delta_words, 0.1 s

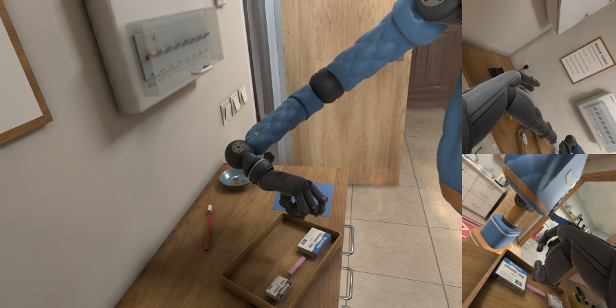R 108 464 568, 29 88 -37, 68 -46 -57, 9, tips 17 29 107, 25 64 109, 6 44 75, -13 40 67. L 154 284 185, -42 -11 90, 90 -13 41, 96, tips 17 13 122, 29 -106 124, 6 -107 125, -18 -107 121. Camera 1436, -7 44 90, 99 15 0

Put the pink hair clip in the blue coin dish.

R left 19 down 15 near 25 tipaway 5 cw 4 tipright 3 open 1t500500500i501500500m500500500r500500500 L right 0 tipaway 0
